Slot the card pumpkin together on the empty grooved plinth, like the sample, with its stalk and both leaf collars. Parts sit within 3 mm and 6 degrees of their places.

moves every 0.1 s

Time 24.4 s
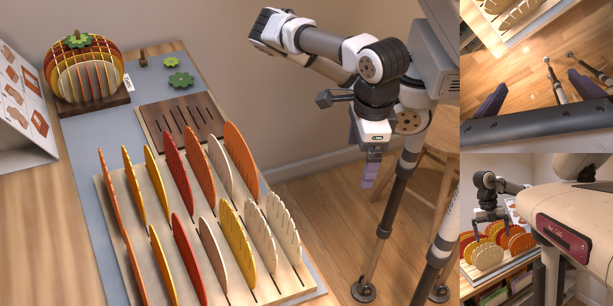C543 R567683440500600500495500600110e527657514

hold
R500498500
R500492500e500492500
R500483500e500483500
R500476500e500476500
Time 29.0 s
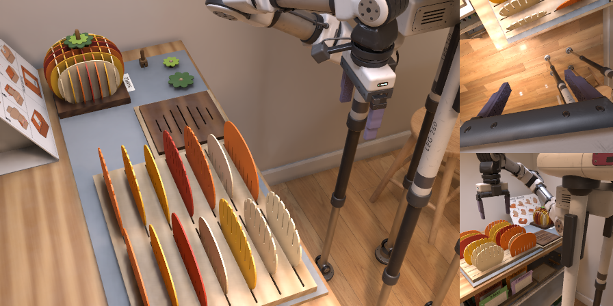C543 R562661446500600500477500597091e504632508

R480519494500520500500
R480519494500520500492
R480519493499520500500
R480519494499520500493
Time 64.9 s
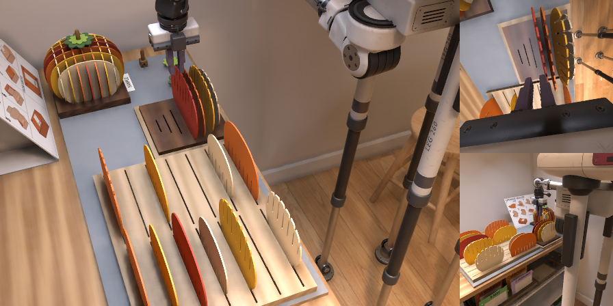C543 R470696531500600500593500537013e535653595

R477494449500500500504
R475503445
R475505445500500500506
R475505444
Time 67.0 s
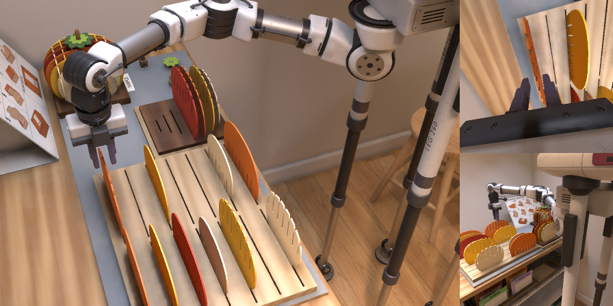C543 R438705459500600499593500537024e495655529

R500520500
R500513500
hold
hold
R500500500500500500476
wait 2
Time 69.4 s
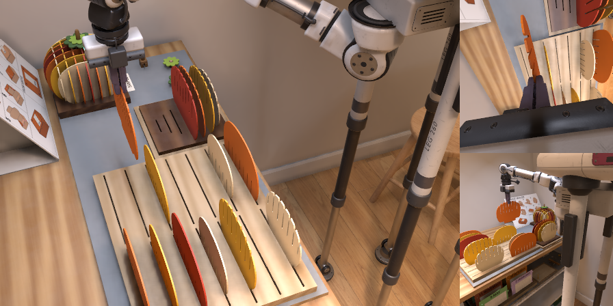C543 R448674485499600499593501537002e505640552

R521502553
R521502553
R521502554
R521503553
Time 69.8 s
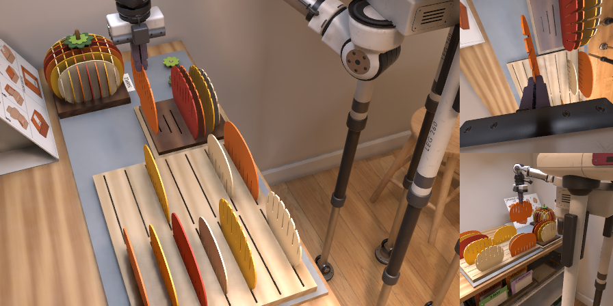C543 R455674503499600499593501537002e515641571

R521508552
R520514550
R518524546
R515534539e529513529
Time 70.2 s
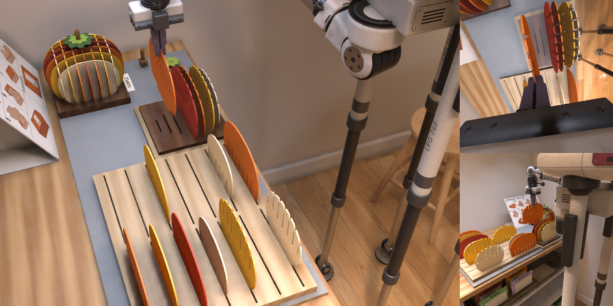C543 R463680526500600499593500538002e527645587

R511544528e525508522
R507548518e517511516
R504542509
R501532504
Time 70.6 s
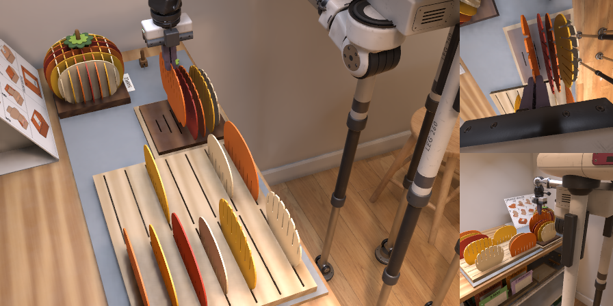C543 R467696534500600500593500537002e534650594

R500517501
hold
hold
hold
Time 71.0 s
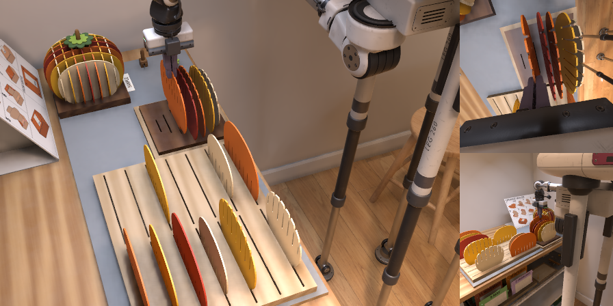C543 R467702535500600500593500537002e535653595

R501503500
R502506500
R502508500
R500507500
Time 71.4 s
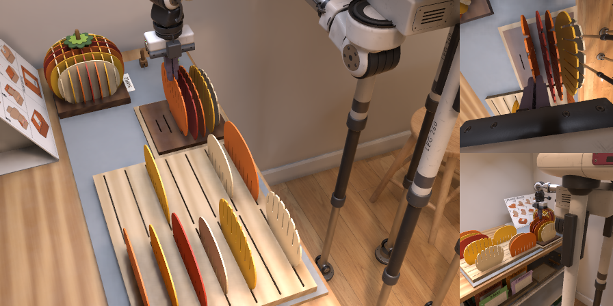C543 R467704535500600500593500537002e535654595

R500507500
R500506500
R500504500
hold
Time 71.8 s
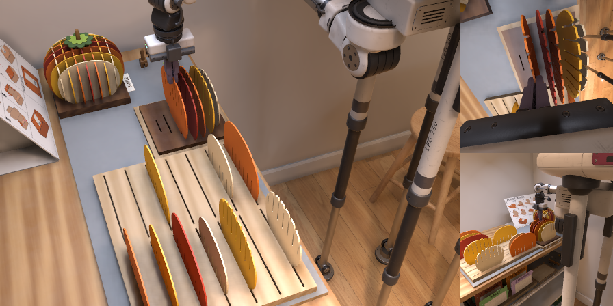C543 R467706535500600500593500537002e535655596

hold
hold
R500504500
R500509500
R500509500
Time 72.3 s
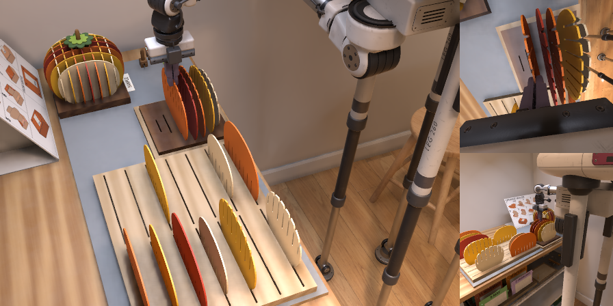C543 R467708535500600500593500537002e535655596

R500506500
hold
R500501500500500500511
hold
hold
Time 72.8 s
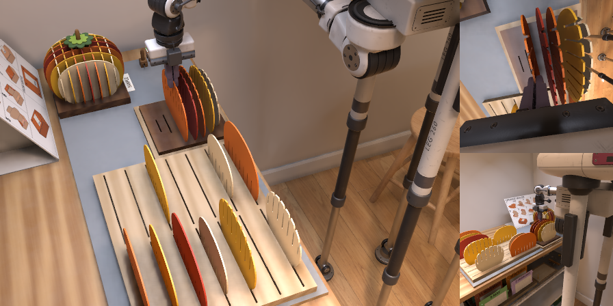C543 R467709535500600500593500537002e535656596

hold
hold
hold
hold
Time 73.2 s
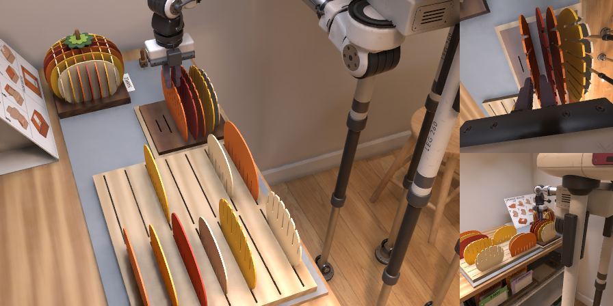C543 R467710535500600500593500537013e535656596

hold
R500487499
R501474497
R505461487
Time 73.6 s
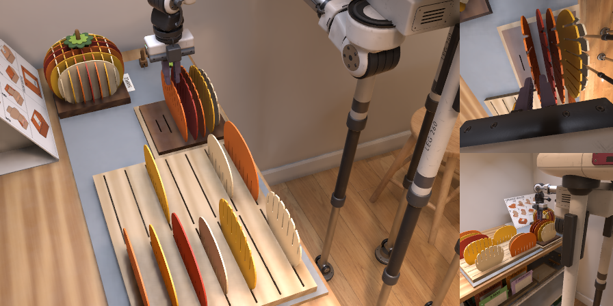C543 R467705535500600500593500537013e535654595

R510460475
R514469460
R517484450500500500503
R519496445
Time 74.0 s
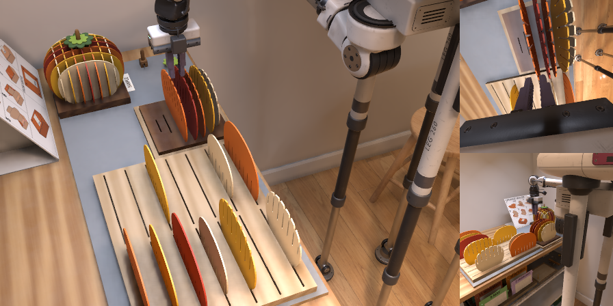C543 R473693521500600500593500537013e530646590

R520502444500500500504
R520505444
R519505444
R520505444
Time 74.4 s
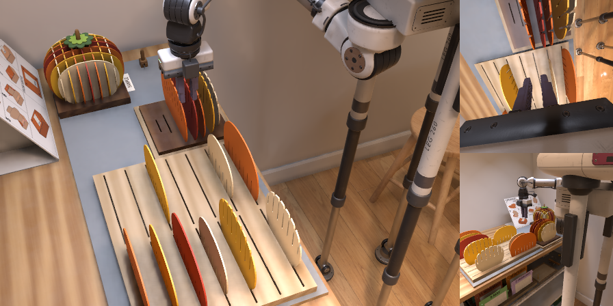C543 R481694499500600500593500537017e521643580

R520505444
R520505444
R519505445499500500503e471507461
R519505445e471510458
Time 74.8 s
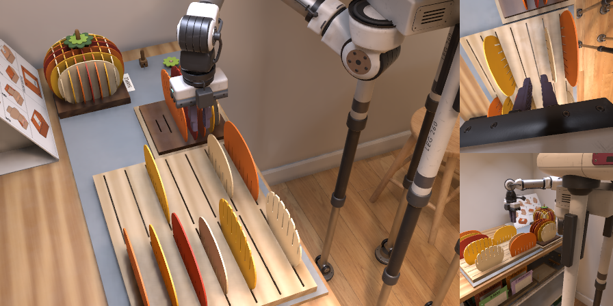C543 R489696477500600500593500537017e511641565

R520505444499500500504e474506454
R520504444
R520505444
R519505444
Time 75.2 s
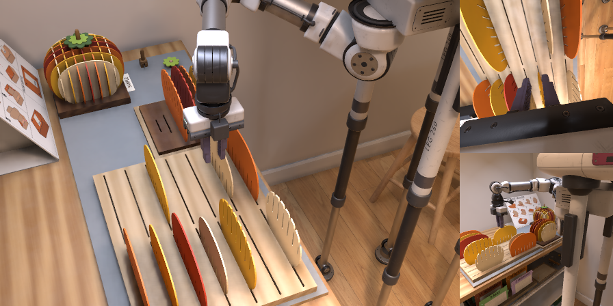C543 R498698455500600500593500537021e502642546

R520505445
R520505445
R519504448500500500503
R515504457
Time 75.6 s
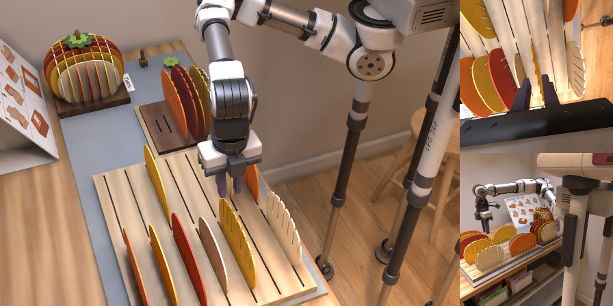C543 R506700433500600500593500537021e499642524

R511503468
R506502483
hold
hold
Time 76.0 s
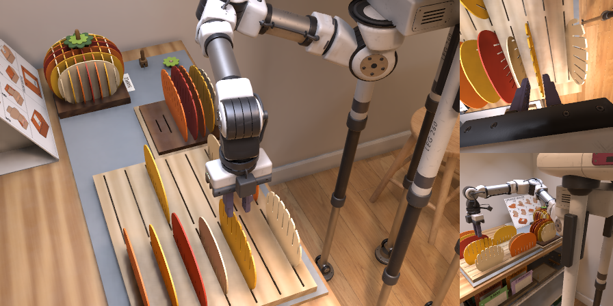C543 R509701425500600500593500537024e499642515

R500499500
hold
R500500500
hold
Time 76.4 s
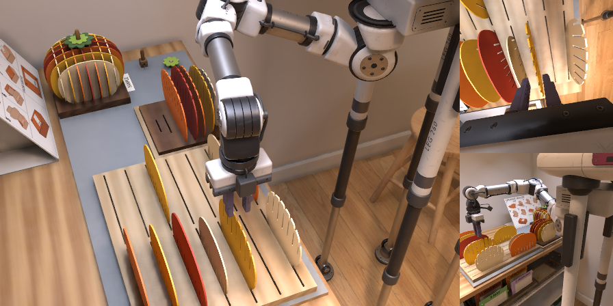C543 R509700425500600500593500537024e499642515

hold
hold
R500510500
R500520500
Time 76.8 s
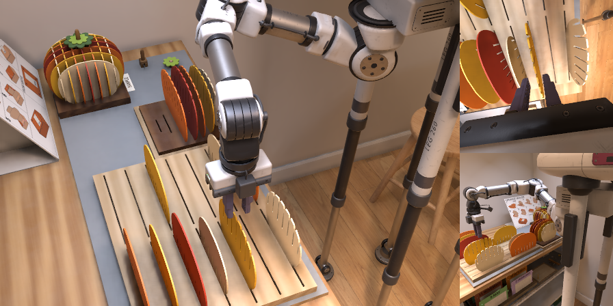C543 R509701425500600500593500537024e498642515

R500526500
R500524500
R500515500
R500506500
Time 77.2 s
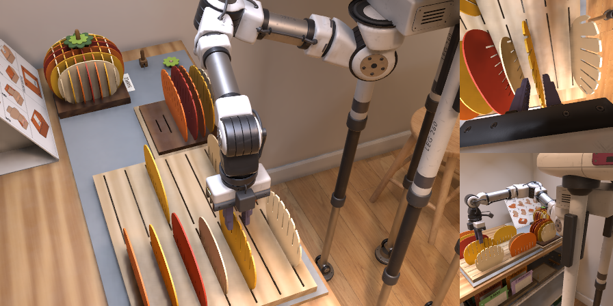C543 R509711425500600500593500537024e497646515

hold
R500500500500500500476
hold
R500500500
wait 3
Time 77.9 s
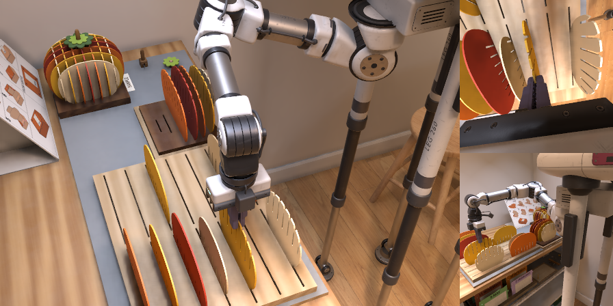C543 R509711425500600500593500537002e497646515

hold
hold
R500486500
R500472501
R497458507
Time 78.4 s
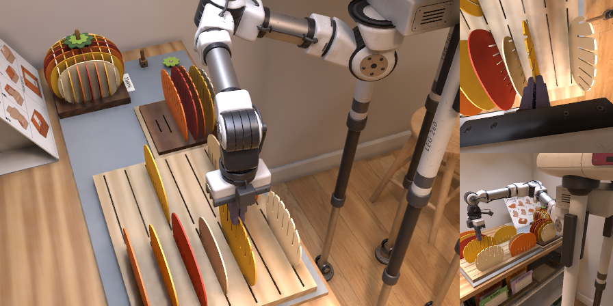C543 R509706425500600500593500537002e498644515

R493457517e501496517
R485471533e498506533
R479491547
R476503555
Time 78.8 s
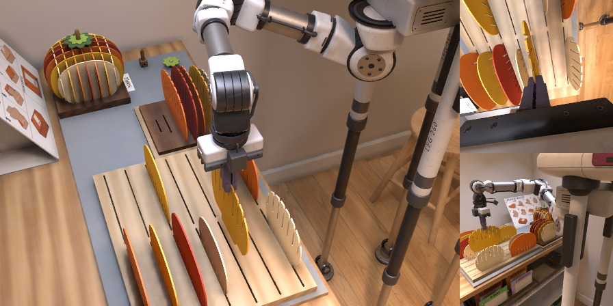C543 R505694433500600500593500537002e498644527

R477505557
R477505557
R476505556
R476505556e518502551
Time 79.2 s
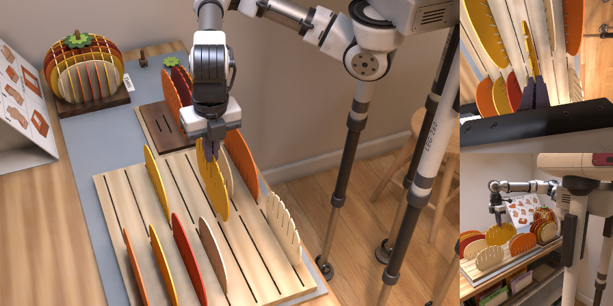C543 R494696458500600500593500537002e501647549

R477505556e521500548
R477504556e522504546
R477505556
R476505556
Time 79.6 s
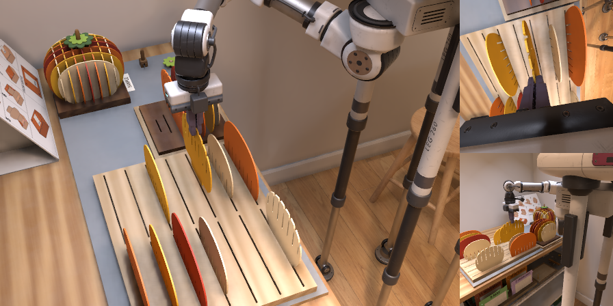C543 R484698480500600500593500537002e509649568

R476505556
R477504556
R477505556
R477505555
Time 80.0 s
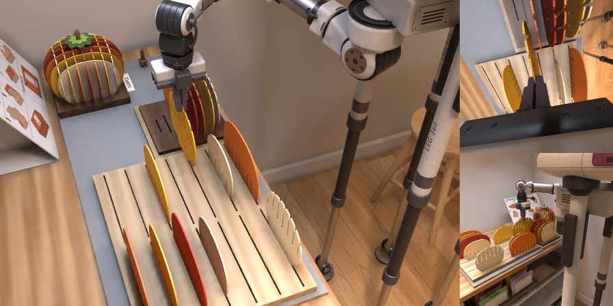C543 R475700503500600500593500537002e519653581

R476505555
R477505555
R478505553
R482504544
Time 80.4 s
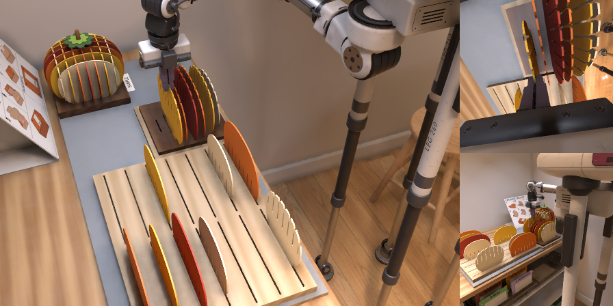C543 R465702524500600499593500537002e526657590

R487503532
R493502517
R497500507
hold
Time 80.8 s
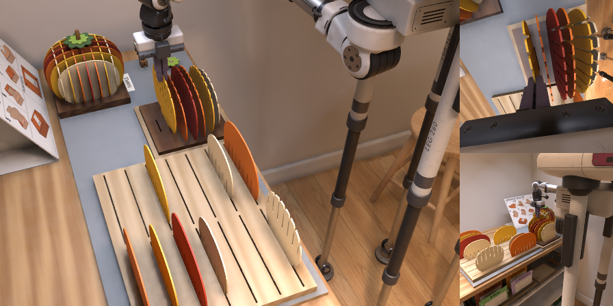C543 R461703533500600500593500537002e529658592

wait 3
R500500499
hold
R500500499
hold
hold
R501503500
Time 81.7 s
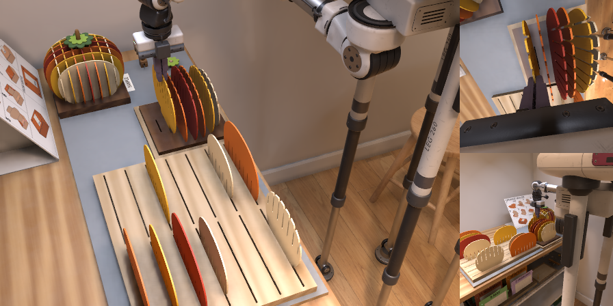C543 R461703533500600500593500537002e529658592

R502506501
R502508501
R501508500
R500507500
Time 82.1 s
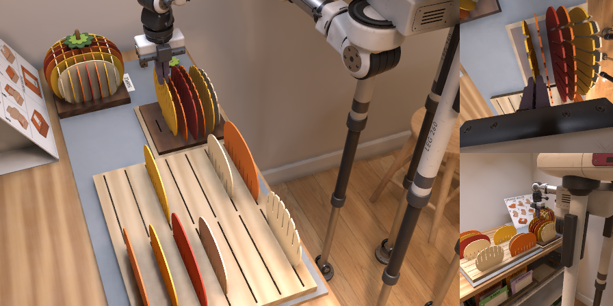C543 R462705533500600500593500537002e529659593

R500507500
hold
R500502500
hold
hold
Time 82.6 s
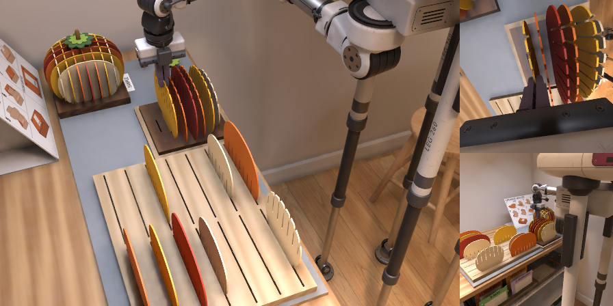C543 R462707533500600500593500537002e529660593

R500505500
R500509500
R500509500
R500505500
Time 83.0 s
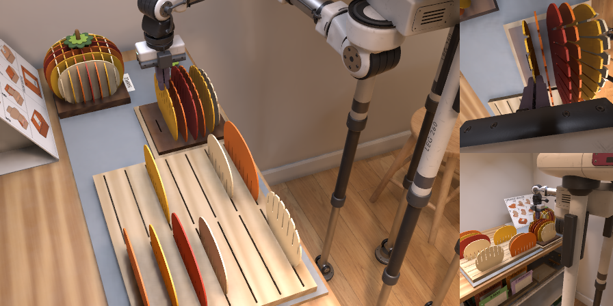C543 R462710533500600500593500537002e529661593

hold
R500501500500500500511
hold
hold
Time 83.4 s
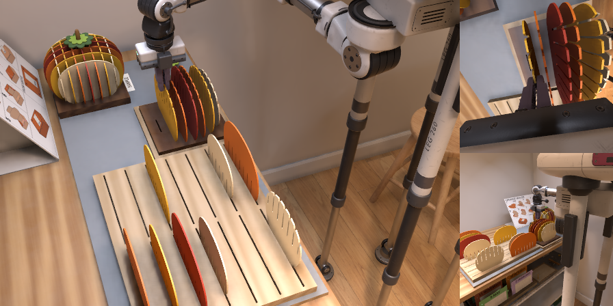C543 R462710533500600500593500537004e529661593

R500501500
hold
hold
hold
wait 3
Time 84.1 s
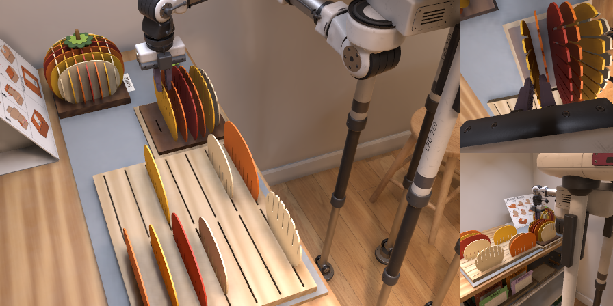C543 R462711533500600500593500537013e529661593

R500488501
R501474500
R504460495
R508456488
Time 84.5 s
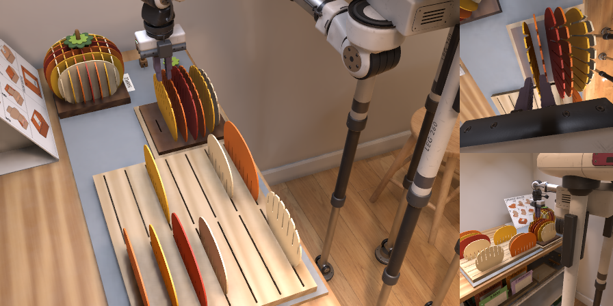C543 R463700532500600500593500537013e529657592

R517466475
R526483462500500500503
R531497454
R532502453
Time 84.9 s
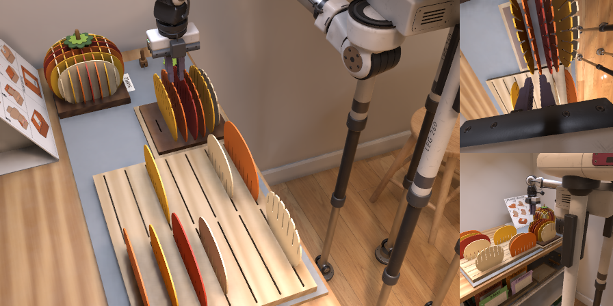C543 R473693517500600500593500537013e528651589

R533504453
R533504453
R533504452
R532504453
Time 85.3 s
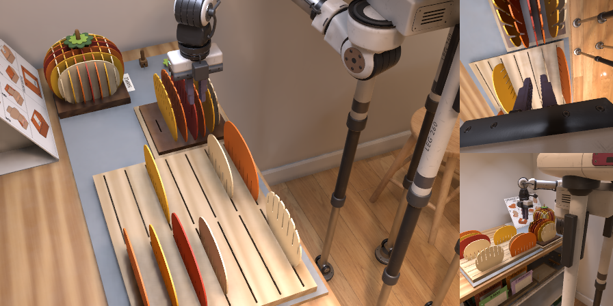C543 R487695499500600500593500537016e522648583

R532504453
R532504453499500500503
R533504453
R533504453500500499504
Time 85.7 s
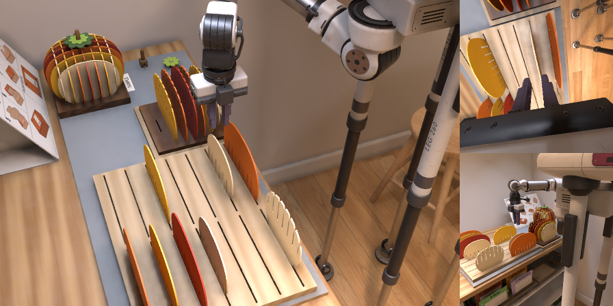C543 R500696480500600500593500537020e514644572

R532504453
R532504452e477494457
R533504453499500500500e474508454
R533504453e476509451
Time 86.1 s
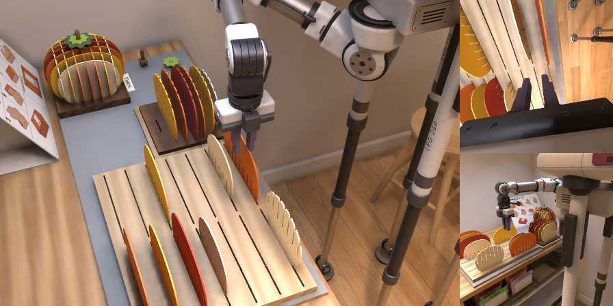C543 R514698462500600500593500537020e505642554

R533505453499500500503
R532505453
R532504454
R530504456e489509445
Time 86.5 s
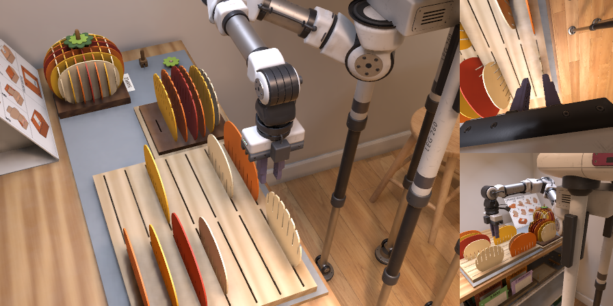C543 R527700444500600500593500537023e500641533

R525503464e491515453
R519503474
R509501486
R504500495
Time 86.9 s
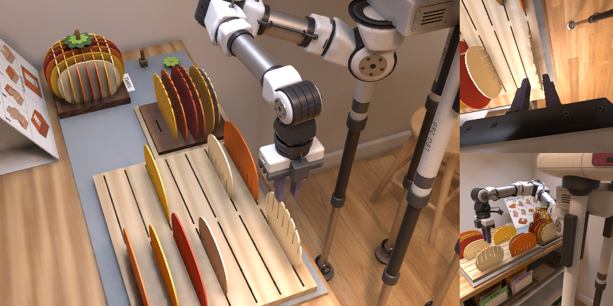C543 R533701435500600500593500537023e498645518

hold
hold
hold
R500507500
R500515501
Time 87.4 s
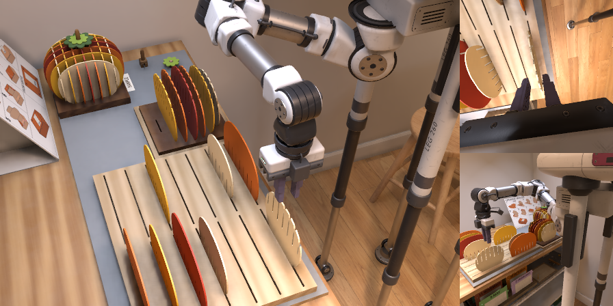C543 R533701435500600500593500537023e497645518

R500522501
R500524500
R500522500
R500518500
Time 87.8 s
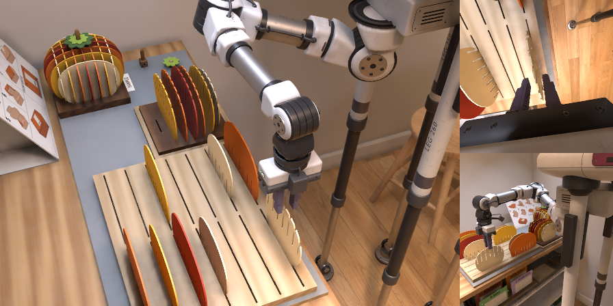C543 R533710435500600500593500537023e496649518

R499510501
hold
R500500500
R501500500500499499477
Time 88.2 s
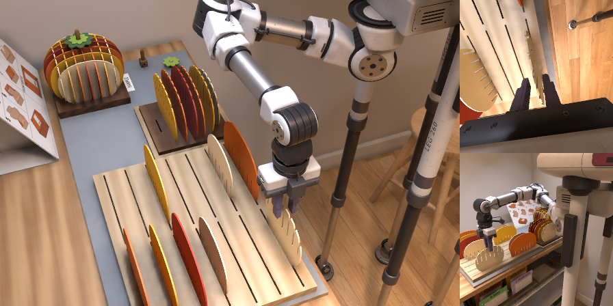C543 R533713435500600500593500537023e496650518

hold
hold
hold
hold
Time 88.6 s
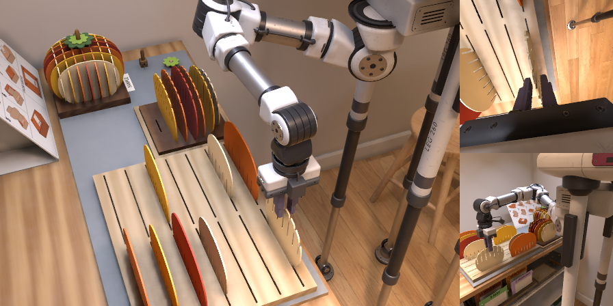C543 R533713435501600500593499538009e496650518

hold
hold
hold
R500488500
R500474500
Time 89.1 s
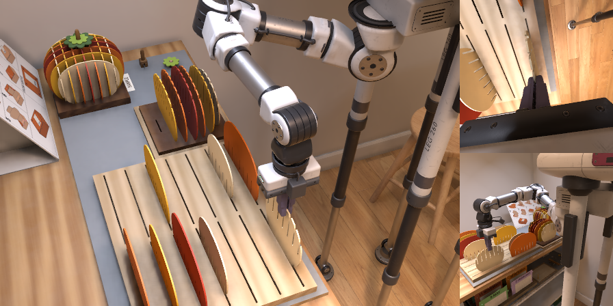C543 R533712435501600500593499538002e496650518

R499457501
R497448504
R490446511
R483452521
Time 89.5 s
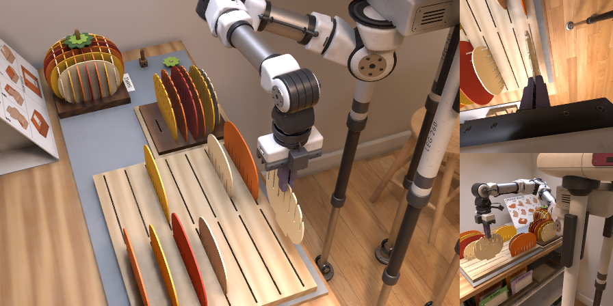C543 R532693437501600500593499538002e499642522

R475464532
R470475539
R466485543501501500500
R465490545e506511546
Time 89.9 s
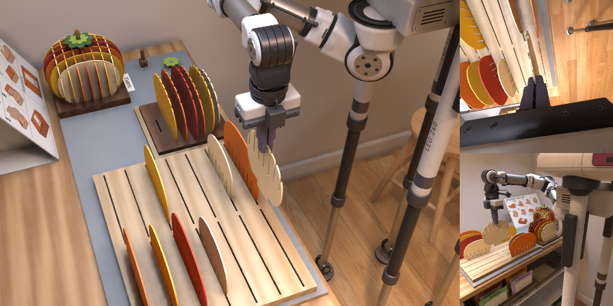C543 R521681451501600500593499538002e501640538

R464492546e508513546
R464492546e511511545
R464492546e519499545
R465492546e522496542
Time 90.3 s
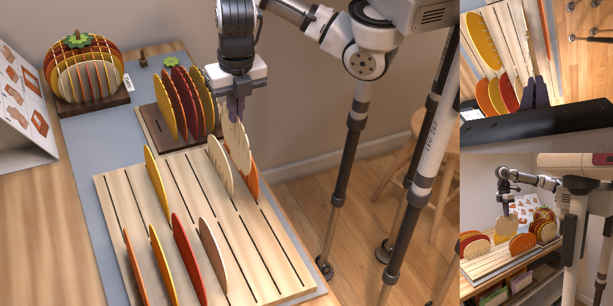C543 R506678469501600500593499537002e505644556

R465492546e522498539
R465493545500500501500e524494535
R464493545e523494531
R465492546e519499525
